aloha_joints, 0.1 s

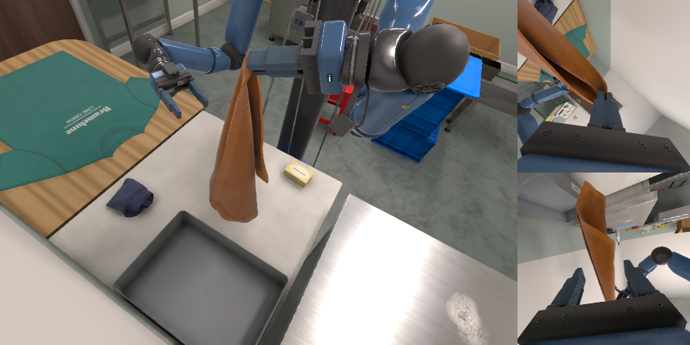R joints 19 9 107 79 -96 -65, 521 -140 331, 32 92 -21, -95 33 0, 70. L joints 8 46 102 77 -102 -95, 608 79 583, 22 -93 -29, 51 -15 85, 3. Torso joints 762. Base. Camera 932 242 800, -56 -22 -80, -50 86 11
[0.147, 0.796, 1.788, 1.342, -1.781, -1.655, 0.03, 0.340, 0.151, 1.873, 1.381, -1.671, -1.128, 0.75, 0.762, 0.000, 0.000, 0.000]

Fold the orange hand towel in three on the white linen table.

[0.141, 0.762, 1.874, 1.269, -1.745, -1.464, 0.01, 0.339, 0.144, 1.883, 1.378, -1.664, -1.124, 0.75, 0.762, 0.000, 0.000, 0.000]
